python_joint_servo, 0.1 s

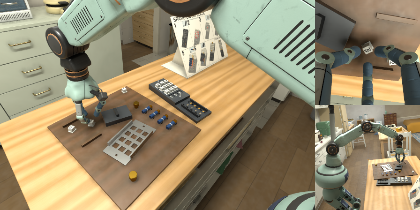R joints -12 51 63 -2 57 -59, 611 130 54, 0 0 -100, 31 95 0, 27, tips 0 -22 147, 19 11 147, -18 11 147. Torso joints 262. Base. Camera 148 299 467, 52 -57 -63, -72 -70 4
arm.servo_j([-0.204, 0.895, 1.107, -0.039, 0.992, -1.035])
arm.gripper.move(0.027)
arm.move_thumb(0.000, -0.022, 0.147)
arm.move_index(0.019, 0.011, 0.147)
arm.move_middle(-0.018, 0.011, 0.147)
torso.move(0.262)
base.move(0.000, 0.000, 0.000)

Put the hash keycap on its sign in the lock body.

arm.servo_j([-0.204, 0.916, 1.106, -0.040, 0.971, -1.015])
arm.move_thumb(0.000, -0.021, 0.147)
arm.move_middle(-0.019, 0.011, 0.147)
